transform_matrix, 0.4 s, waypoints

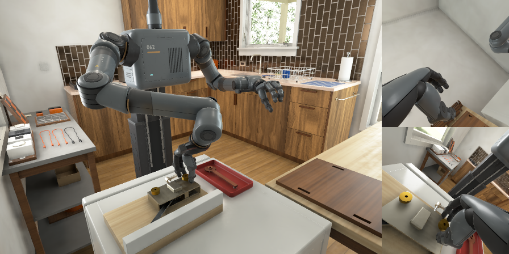R 485 -153 79, 2 1 -100, -100 -2 -2, 36, tips 17 21 124, 26 74 125, 6 73 125, -13 41 67. L 508 250 255, 70 -30 -65, -60 26 -76, 48, tips 17 -15 124, 26 -79 125, 6 -79 125, -13 -40 66. Camera 1046 -506 482, -78 53 -33, 57 82 -4
right matrix: 0.024 -1.000 0.016 0.485 -1.000 -0.024 0.014 -0.153 -0.014 -0.016 -1.000 0.079; gripper: 0.036; thumb: 0.017 0.021 0.124; index: 0.026 0.074 0.125; middle: 0.006 0.073 0.125; ring: -0.013 0.041 0.067
left matrix: -0.394 -0.596 0.700 0.508 -0.919 0.255 -0.300 0.250 0.000 -0.761 -0.648 0.255; gripper: 0.048; thumb: 0.017 -0.015 0.124; index: 0.026 -0.079 0.125; middle: 0.006 -0.079 0.125; ring: -0.013 -0.040 0.066

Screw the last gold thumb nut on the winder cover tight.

right matrix: 0.014 -1.000 0.015 0.485 -1.000 -0.013 0.012 -0.154 -0.012 -0.015 -1.000 0.078; gripper: 0.028; thumb: 0.017 0.026 0.124; index: 0.025 0.068 0.125; middle: 0.006 0.068 0.125
left matrix: -0.394 -0.596 0.700 0.508 -0.919 0.256 -0.300 0.250 -0.001 -0.761 -0.649 0.255
